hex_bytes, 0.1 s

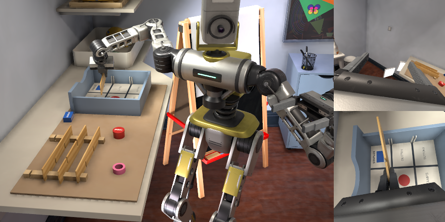R -318 724 1716, -3 84 55, 100 0 4, 4. L 317 490 856, -91 7 -41, -41 1 91, 110. Base. Camera 859, -1 48 88, 100 1 0

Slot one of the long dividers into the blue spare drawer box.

7C57F684B800800800FFF800800800800800800000800800800
